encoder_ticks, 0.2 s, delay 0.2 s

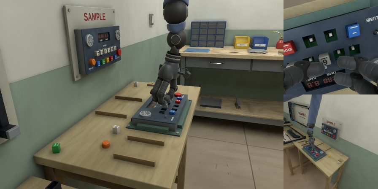R joints -7 122 -61 129 -15 -15 111, 274 -724 63, 9 -15 -98, 99 -6 10, 18, tips 0 -22 159, 15 20 160, -15 17 159. Torso joints 812. Base. Camera 1023 -328 404, -78 -53 -34, -55 83 -2
1966,3442,1357,3519,1880,1873,3310,18,0,-22,159,15,20,160,-15,17,159,812,0,0,2048

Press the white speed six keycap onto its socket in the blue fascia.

2013,3429,1284,3477,1986,1986,3252,22,0,-22,159,15,21,160,-15,21,160,812,0,0,2049
